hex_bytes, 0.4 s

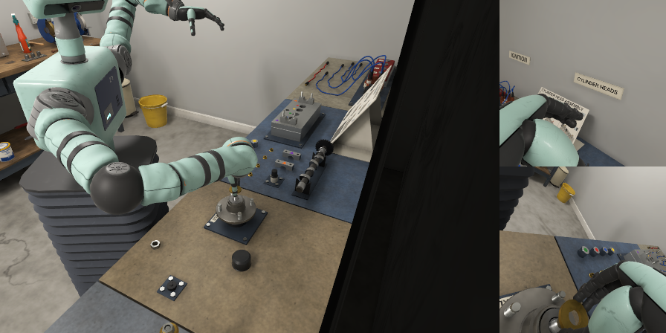R -45 592 729, -1 100 1, -4 -1 100, 30, tips 13 17 104, 18 60 105, 4 60 105. L -134 227 1070, 48 52 -71, -86 11 -49, 81, tips 13 10 103, 18 -89 104, 3 -89 105. Base. Camera 727, 0 58 82, 100 0 0

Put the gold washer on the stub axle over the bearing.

7FF7F98C57F1818831D07800800800800800800800800800802801803800800800000800800800800800800800800800800800800
